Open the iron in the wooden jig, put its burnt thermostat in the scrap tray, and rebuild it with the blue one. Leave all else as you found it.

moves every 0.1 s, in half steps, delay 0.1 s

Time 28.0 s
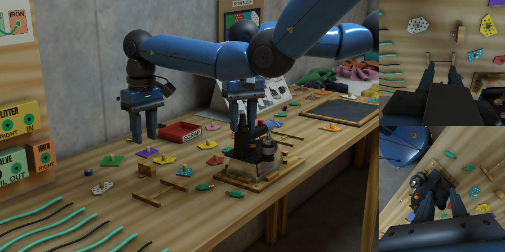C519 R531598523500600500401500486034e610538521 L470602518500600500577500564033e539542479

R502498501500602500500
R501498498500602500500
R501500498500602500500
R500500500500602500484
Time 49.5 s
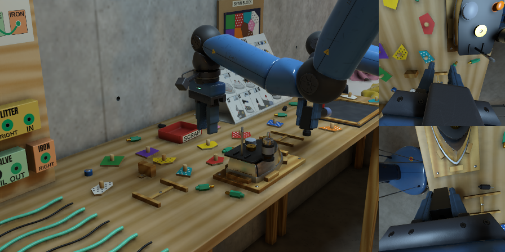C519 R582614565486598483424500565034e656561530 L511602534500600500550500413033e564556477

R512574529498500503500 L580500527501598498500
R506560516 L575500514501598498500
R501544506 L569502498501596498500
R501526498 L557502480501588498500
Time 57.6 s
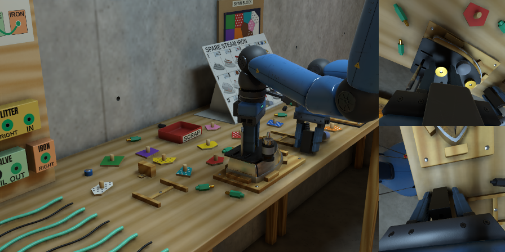C519 R584632571484597482424499565046e656561533 L537615531500600500547500588031e581562465

L501498498498610499500
L500498500501610498500
L500500500501610498500
L500500500500610500500
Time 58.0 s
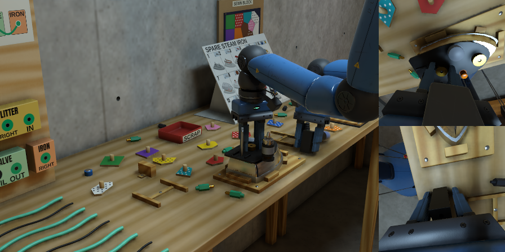C519 R584632571484597482424499565046e656561533 L538615531500600500597500524031e581562465

L500500500500610500500
L500500500500610500500
L500500500500610500500
L500498500500610500500
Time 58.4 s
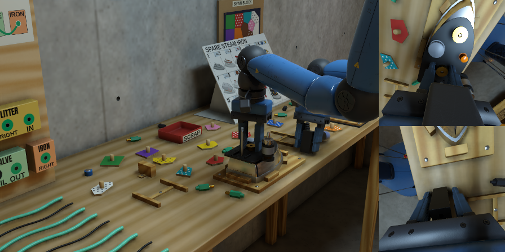C519 R584632571484597482424499565046e656561533 L537615531500600500583500444031e581562465

L500498500501610498500
L501500498501610498500
L501500498500610500500
L500500500502610501486
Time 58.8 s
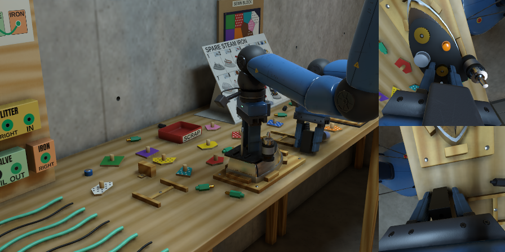C519 R584632571484597482424499565046e656561533 L538615531500600500514500401031e581562465

L500500500503612499500
L500500500500596500500
L500498500500516500500
L500498500500434500500
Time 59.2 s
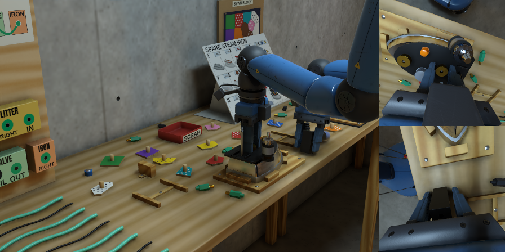C519 R584632571484597482424499565046e656561533 L538615531500600500439500421031e581562465

L500500500500398500500
L500500500500390500500
L500500500500390500500
L500500500500390500492
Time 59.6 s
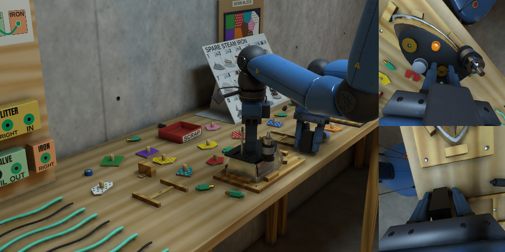C519 R584632571484597482424499564046e656561533 L537615531500600500499500400024e581562465

L502500501500390500500
L502500501500390500500
L502500501498390499500
L501500503498390499500
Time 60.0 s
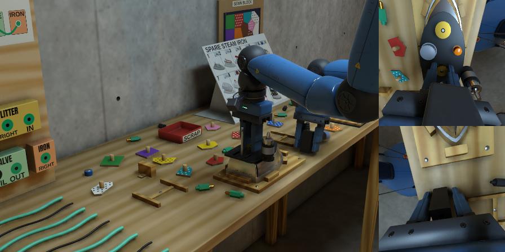C519 R584632571484597482424499564046e656561533 L537615531500600501573500432024e581562464

L499500502500390500500
L499500502500390500500
L499500502500390500500
L499500502500390500500
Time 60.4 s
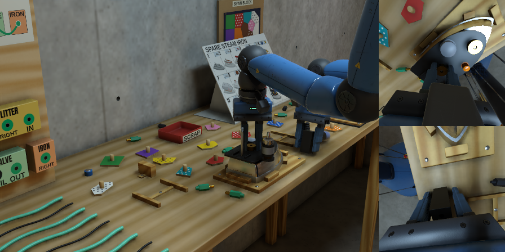C519 R584632571484597482424499565046e656561533 L538615531500600500598500519024e581562465

L499500502500390500500
L499500502500390500500
L499500502499390502500
L499500502499388502500
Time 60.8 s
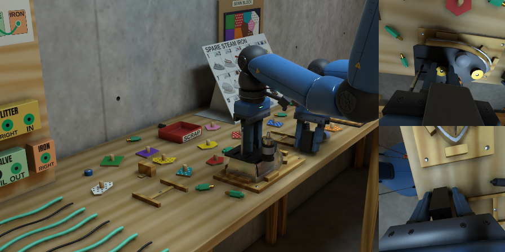C519 R584632571484597482424499565046e656561533 L538615531500600501561500579024e581562465

L499500502500390500500
L497500501500390500500
L497500501500390500500
L497500501500388500500
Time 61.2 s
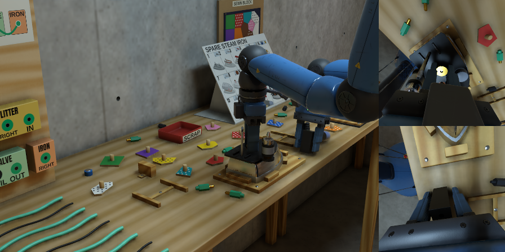C519 R584632571484597482424499565046e656561533 L538615531500600500481500598024e581562465

L497500501498388499500
L497500501498390499500
L498500499500390500500
L498500499499390502500
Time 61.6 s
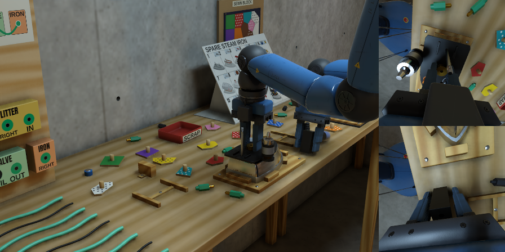C519 R584632571484597482424499565046e656561533 L538615531500600500414500552024e581562465

L498500499499390502500
L498500499500398500510
L498500499500436500507
hold
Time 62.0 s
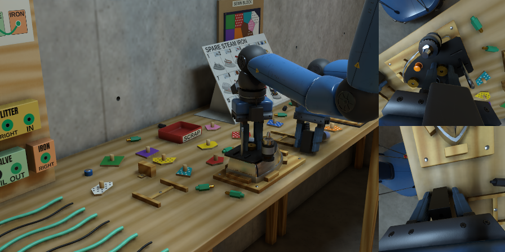C519 R584632571484597482424499565046e656561533 L538615531500600500404500473024e581562465

L500500500500496500500
hold
hold
hold
